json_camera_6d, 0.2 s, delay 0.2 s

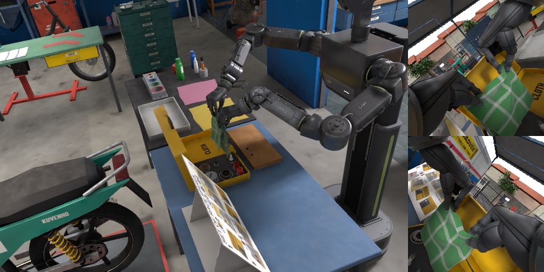R 48 -92 1429, -10 94 32, -69 16 -70, 0, tips 15 26 105, 22 39 105, 6 38 105, -8 36 47, -18 35 43. L 80 -43 1361, -23 76 61, 97 22 10, 0, tips 11 -34 106, 21 -46 107, 0 -45 107, -8 -36 47, -18 -35 42. Base. Camera 993, -12 -81 -57
{"right": {"position": [0.048, -0.092, 1.429], "rotation": [0.713, 0.286, -0.640, -0.695, 0.163, -0.701], "gripper": 0.000, "thumb": [0.015, 0.026, 0.105], "index": [0.022, 0.039, 0.105], "middle": [0.006, 0.038, 0.105], "ring": [-0.008, 0.036, 0.047], "little": [-0.018, 0.035, 0.043]}, "left": {"position": [0.080, -0.043, 1.361], "rotation": [0.058, -0.612, 0.789, 0.972, 0.216, 0.096], "gripper": 0.000, "thumb": [0.011, -0.034, 0.106], "index": [0.021, -0.046, 0.107], "middle": [0.000, -0.045, 0.107], "ring": [-0.008, -0.036, 0.047], "little": [-0.018, -0.035, 0.042]}, "base": [0.000, 0.000, 0.000]}

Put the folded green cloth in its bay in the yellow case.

{"right": {"position": [0.049, -0.091, 1.430], "rotation": [0.713, 0.288, -0.639, -0.694, 0.166, -0.700], "gripper": 0.000, "thumb": [0.014, 0.047, 0.098], "index": [0.017, 0.030, 0.101], "middle": [0.004, 0.030, 0.100], "ring": [-0.009, 0.036, 0.047], "little": [-0.018, 0.034, 0.043]}, "left": {"position": [0.079, -0.042, 1.360], "rotation": [0.053, -0.613, 0.788, 0.972, 0.214, 0.101], "gripper": 0.000, "thumb": [0.015, -0.060, 0.096], "index": [0.017, -0.032, 0.102], "middle": [0.005, -0.034, 0.100], "ring": [-0.008, -0.035, 0.047], "little": [-0.018, -0.034, 0.043]}, "base": [0.041, -0.092, -0.010]}
